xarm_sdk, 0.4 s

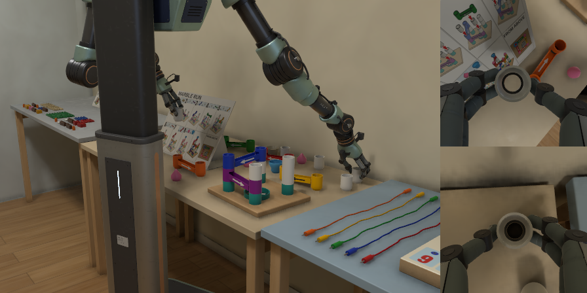R 484 -549 41, 47 -18 -86, -35 -94 0, 32, tips 0 -24 145, 12 24 147, -12 25 147. L 349 160 222, 17 -47 -87, -94 -34 0, 32, tips 0 25 145, 12 -25 146, -12 -24 146. Base. Camera -1114 -936 566, 82 50 -26, 52 -86 -1
right.set_servo_cartesian([483.7, -549.0, 40.7, 180.0, -30.2, -20.4])
right.set_gripper_position(215)
right.move_thumb(0.0, -24.3, 145.2)
right.move_index(11.5, 24.1, 146.9)
right.move_middle(-11.5, 25.3, 146.5)
left.set_servo_cartesian([348.9, 159.6, 222.2, 180.0, -29.7, -70.0])
left.set_gripper_position(217)
left.move_thumb(0.0, 24.9, 145.3)
left.move_index(11.5, -24.7, 146.5)
left.move_middle(-11.5, -24.1, 146.4)
base.move(0.0, 0.0, 0.0)

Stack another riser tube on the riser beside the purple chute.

right.set_servo_cartesian([483.8, -541.7, 63.5, 180.1, -30.1, -18.5])
right.set_gripper_position(115)
right.move_thumb(0.0, -12.0, 141.1)
right.move_index(11.5, 14.7, 144.3)
right.move_middle(-11.5, 15.9, 144.0)
left.set_servo_cartesian([354.7, 161.1, 222.0, 180.0, -30.1, -76.6])
left.set_gripper_position(118)
left.move_thumb(0.0, 13.5, 141.9)
left.move_index(11.5, -15.6, 144.1)
left.move_middle(-11.5, -14.6, 143.4)
base.move(-0.2, -0.1, 0.0)
